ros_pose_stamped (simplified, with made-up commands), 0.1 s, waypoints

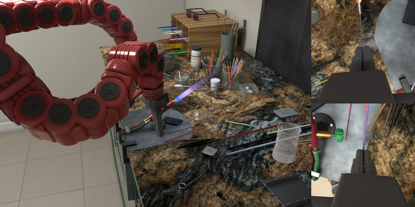R 480 -371 46, 12 -7 -99, -49 -87 0, 1. L 685 -209 90, 23 -34 -91, -90 -43 -7, 1. Camera -214 -796 597, 74 47 -48, 52 -85 -3
right_pose: {position: {x: 0.4800, y: -0.3713, z: 0.0463}, orientation: {x: 0.965, y: -0.255, z: 0.068, w: 0.016}}
right_gripper: {position: 0.0010}
left_pose: {position: {x: 0.6850, y: -0.2093, z: 0.0899}, orientation: {x: 0.824, y: -0.527, z: 0.193, w: 0.080}}
left_gripper: {position: 0.0009}

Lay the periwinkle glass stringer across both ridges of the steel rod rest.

right_pose: {position: {x: 0.4861, y: -0.4267, z: 0.0609}, orientation: {x: 0.861, y: -0.500, z: 0.089, w: -0.006}}
right_gripper: {position: 0.0000}
left_pose: {position: {x: 0.6852, y: -0.2092, z: 0.0897}, orientation: {x: 0.823, y: -0.527, z: 0.194, w: 0.080}}
left_gripper: {position: 0.0000}
